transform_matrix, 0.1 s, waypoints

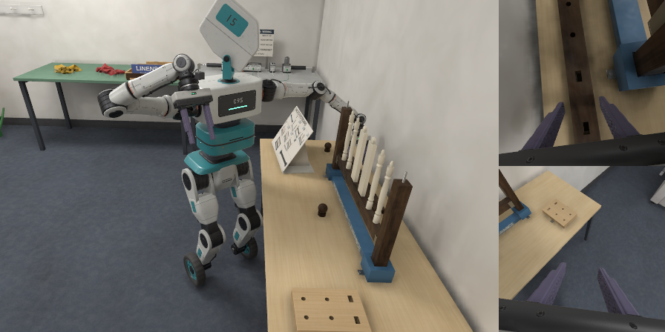R 401 -319 485, 50 -4 -87, -8 -100 0, 65. L 351 704 55, 27 -15 -95, -58 -81 -4, 71. Base. Camera 1323 -798 958, -70 52 -49, 58 81 3
right matrix: 0.864 -0.084 0.497 0.401 -0.072 -0.996 -0.044 -0.319 0.499 0.002 -0.867 0.485; gripper: 0.065
left matrix: 0.765 -0.584 0.272 0.351 -0.566 -0.811 -0.149 0.704 0.308 -0.040 -0.951 0.055; gripper: 0.071
base: 0.000 0.000 0.000

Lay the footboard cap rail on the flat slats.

right matrix: 0.866 -0.086 0.493 0.401 -0.074 -0.996 -0.043 -0.319 0.494 0.001 -0.869 0.485
left matrix: 0.765 -0.584 0.272 0.352 -0.566 -0.811 -0.149 0.704 0.308 -0.039 -0.951 0.050
